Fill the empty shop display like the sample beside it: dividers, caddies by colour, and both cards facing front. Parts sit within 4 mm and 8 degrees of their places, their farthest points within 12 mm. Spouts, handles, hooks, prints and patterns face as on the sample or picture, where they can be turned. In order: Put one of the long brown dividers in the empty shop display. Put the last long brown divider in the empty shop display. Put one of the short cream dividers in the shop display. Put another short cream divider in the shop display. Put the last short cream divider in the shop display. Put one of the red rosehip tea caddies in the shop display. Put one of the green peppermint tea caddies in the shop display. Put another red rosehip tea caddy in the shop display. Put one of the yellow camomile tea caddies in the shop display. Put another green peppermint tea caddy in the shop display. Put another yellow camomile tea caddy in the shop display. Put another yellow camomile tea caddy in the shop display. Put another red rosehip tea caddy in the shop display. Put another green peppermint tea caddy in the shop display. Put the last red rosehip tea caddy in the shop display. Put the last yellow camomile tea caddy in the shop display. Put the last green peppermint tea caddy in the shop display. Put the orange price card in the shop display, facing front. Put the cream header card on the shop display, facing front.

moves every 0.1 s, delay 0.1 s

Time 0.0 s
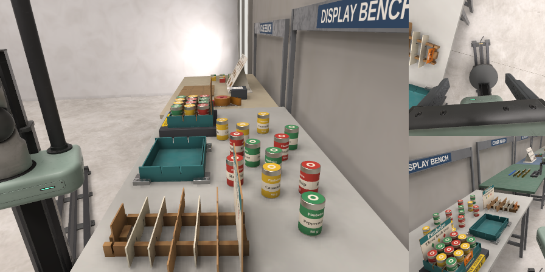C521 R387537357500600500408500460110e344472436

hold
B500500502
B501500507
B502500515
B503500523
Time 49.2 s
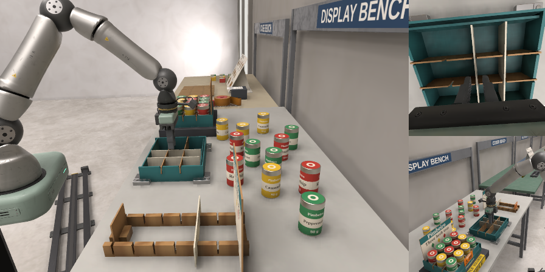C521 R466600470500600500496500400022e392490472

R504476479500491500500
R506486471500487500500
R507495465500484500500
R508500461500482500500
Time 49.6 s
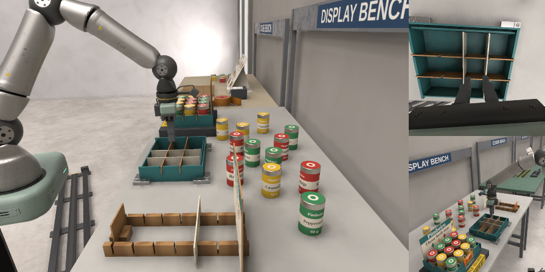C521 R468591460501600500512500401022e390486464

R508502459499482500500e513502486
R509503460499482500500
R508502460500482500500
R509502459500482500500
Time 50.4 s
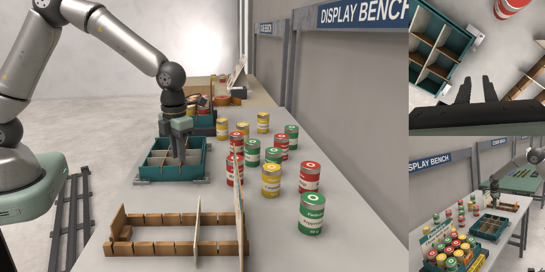C521 R477593424500600500563500422022e402487448

R508502460500482500500e513507482
R508502460499481500500
R509502460499481500500
R509502459500482500500
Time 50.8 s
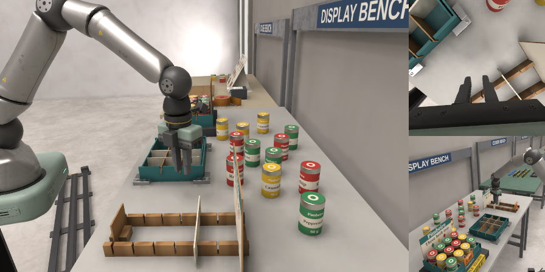C521 R481594407500600500582500443022e408490439

R508502459500482500500
R509502460500482499500
R508502460500482499500
R508502460500482500500
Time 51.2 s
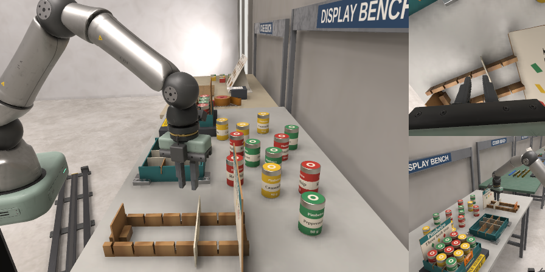C521 R486595389500600500595500468022e414495428

R508502463500484500500
R507501468500486500500e509512482
R505501478500489500500
R503501487499494500500
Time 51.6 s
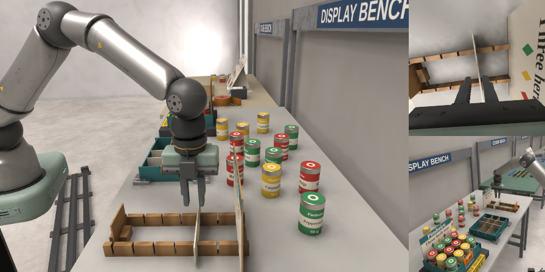C521 R489595374500600500600500491022e418500418

R501500493499497499500
hold
hold
hold
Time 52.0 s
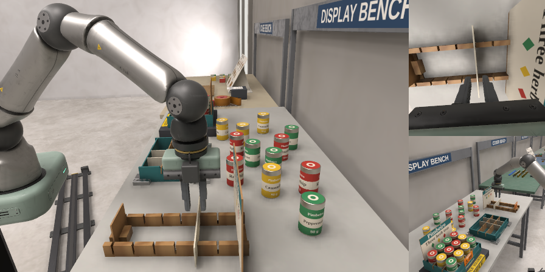C521 R490595371500600500600500496022e419502416

R500507500
R500516500
R500525501
R500529501500501500500
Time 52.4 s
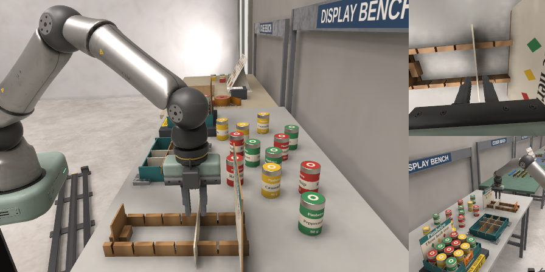C521 R490600371500600500600500496022e420503416

R500524500
R500515500
R500506500
hold
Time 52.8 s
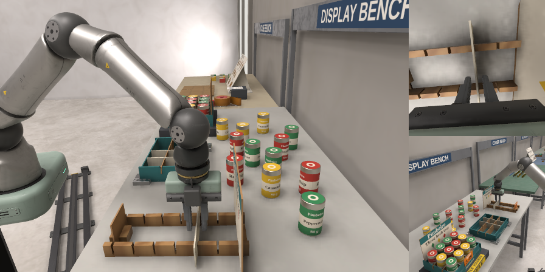C521 R490609371500600500600500495022e423506415

hold
R500500500500500500478
R500500500
hold
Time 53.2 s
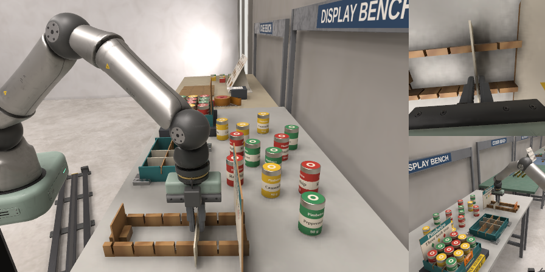C521 R490609371500600500600500495002e423507415

hold
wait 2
R500497500
R500494500
R500486500
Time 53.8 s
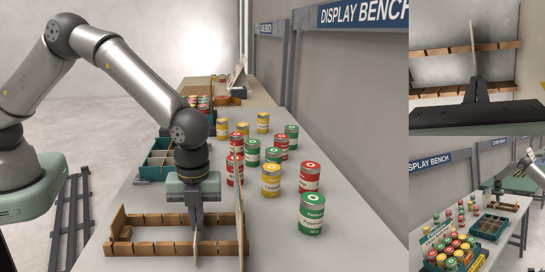C521 R490608371500600500600500495002e423506415

R500479501
R499472505500502500500
R498470511501504500500
R497475522501508500500e490486518
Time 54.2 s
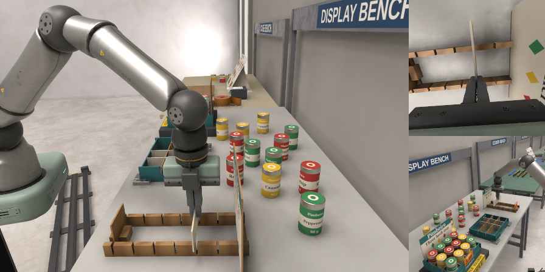C521 R489598373500600500600500493002e420503416

R495483532500512501500
R494491540500515501500
R492497544501518500500
R492500547501519500500
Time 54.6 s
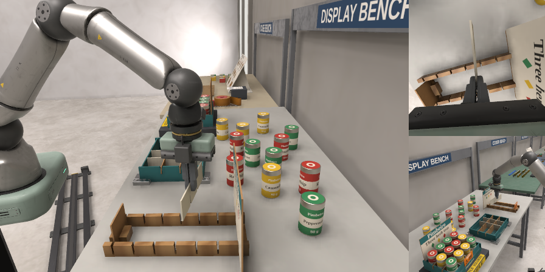C521 R486592388500600501596500473002e415496425

R492500548500519500500
R492500547500518500500
R492500548501518500500
R493500547501519500500e488493527
